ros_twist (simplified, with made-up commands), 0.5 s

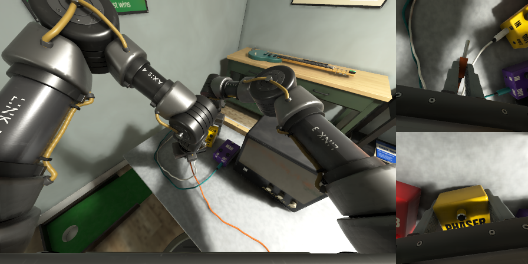R 648 -76 19, 1 0 -100, -40 -92 0, 74. L 435 41 94, 33 10 -94, 29 -96 0, 12. Base. Camera 129 0 550, 69 0 -72, 0 -100 0

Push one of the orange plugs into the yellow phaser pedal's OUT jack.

right_twist: {linear: {x: 0.000, y: 0.000, z: 0.000}, angular: {x: 0.00, y: 0.00, z: 0.00}}
right_gripper: {position: 0.064}
left_twist: {linear: {x: 0.079, y: -0.105, z: -0.084}, angular: {x: -0.01, y: 0.01, z: -1.08}}
left_gripper: {position: 0.000}
cmd_vel: {linear: {x: 0.000, y: 0.000}, angular: {z: 0.000}}
